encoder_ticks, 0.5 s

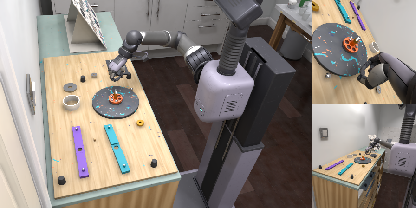R joints 146 107 48 129 -95 -72 2, 393 -281 59, 0 -1 -100, 91 42 0, 0, tips 14 33 90, 16 42 92, 5 37 57, -8 35 51. Torso joints 720. Base. Camera 615 756 898, -28 -69 -67, -95 30 9
3711,3266,2600,3520,970,1226,2074,0,14,33,90,16,42,92,5,37,57,-8,35,51,720,0,0,2048

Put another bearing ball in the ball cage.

3714,3332,2597,3491,1142,1222,1622,13,14,22,90,14,57,91,5,36,62,-8,34,56,720,0,0,2048
